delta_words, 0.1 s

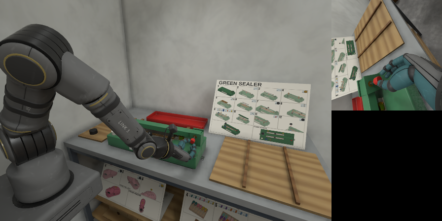R 82 338 547, 47 2 88, 54 78 -31, 13, tips 13 27 105, 20 51 106, 5 53 105. Base. Camera 437, -1 34 94, 100 3 0

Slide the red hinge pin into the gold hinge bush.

R right 1 away 1 close 7t500504500i500496500m500496500 B500500500
